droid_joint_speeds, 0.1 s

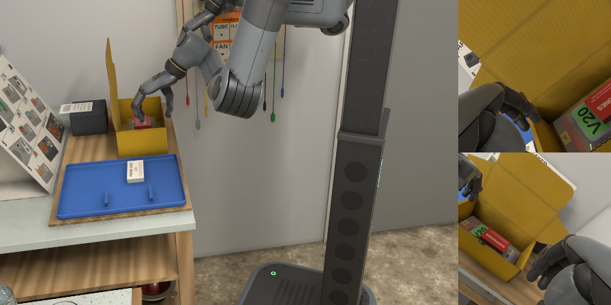R joints -9 32 -19 133 27 -73 3, 446 -173 1041, 0 1 -100, 85 52 0, 36, tips 16 21 124, 26 73 125, 6 73 124, -15 73 121. L joints 8 25 -56 107 -19 -89 91, 457 102 941, 4 2 -100, -86 -51 -4, 57, tips 16 -10 123, 27 -83 125, 6 -84 125, -16 -83 121. Torso joints 848. Base. Camera -192 1213 1490, 31 -82 -47, -94 -35 -1

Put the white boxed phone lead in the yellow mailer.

[0.00, 0.01, 0.02, 0.00, 0.02, 0.00, -0.01, 0.63, 0.000, 0.000, 0.000, 0.000, 0.000, 0.000, 0.000, 0.000, 0.000, 0.000, 0.000, 0.000, -0.35, 0.46, 0.10, 0.14, 0.01, 0.41, 0.11, 0.40, 0.000, 0.000, 0.000, 0.000, 0.000, 0.000, 0.000, 0.000, 0.000, 0.000, 0.000, 0.000, -0.002, 0.000, 0.000, 0.00]
